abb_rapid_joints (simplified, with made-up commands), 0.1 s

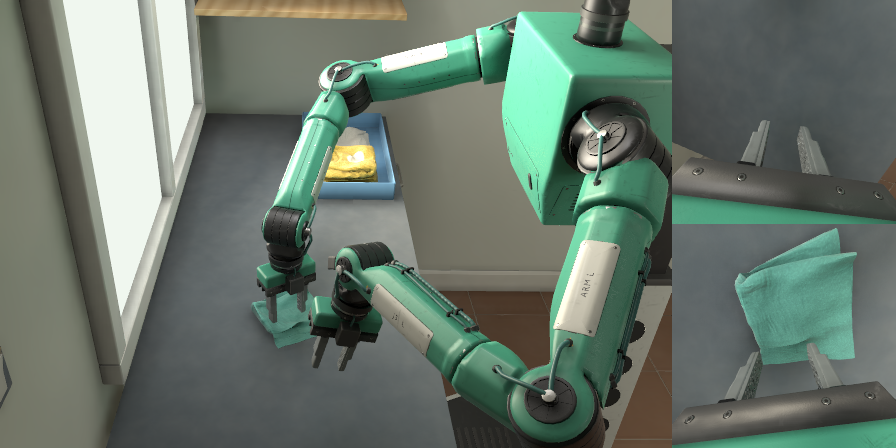R joints 74 9 -108 76 -101 66 -48, 575 23 838, -1 0 -100, -87 -49 1, 56. L joints 44 57 -65 121 50 -83 -25, 497 268 938, 24 0 -97, -97 -9 -24, 35. Torso joints 757. Base. Camera 542 1113 1782, -5 -83 -55, -100 3 3
T_ROB_R: MoveAbsJ [73.9,9.0,-108.4,75.9,-101.1,66.4,-47.7], v10, fine, tool0;
T_ROB_R: g_MoveTo 55.9;
T_ROB_L: MoveAbsJ [44.3,56.9,-65.2,121.5,50.1,-82.6,-24.8], v10, fine, tool0;
T_ROB_L: g_MoveTo 35.0;
Set_torso [756.9];
Set_base [0.0,0.0,0.0];

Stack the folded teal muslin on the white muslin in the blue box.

T_ROB_R: MoveAbsJ [74.1,8.6,-107.5,71.9,-99.3,66.8,-51.9], v200, fine, tool0;
